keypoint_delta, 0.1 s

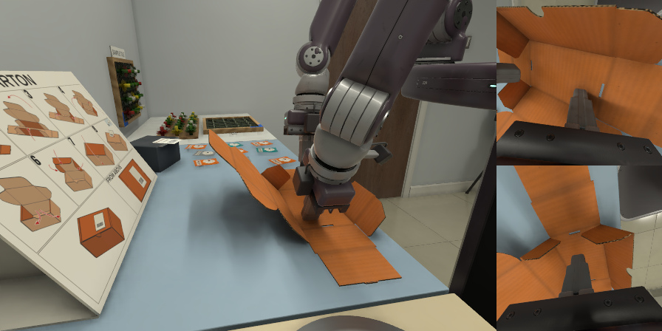R 119 198 522, -5 97 -25, 100 6 3, 0. L 110 243 421, -7 88 47, 11 48 -87, 0. Base. Camera 258, -1 34 94, 100 2 0

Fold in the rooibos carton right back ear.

R490471503513505519513503523 L501509501501500499500500499 B500500500
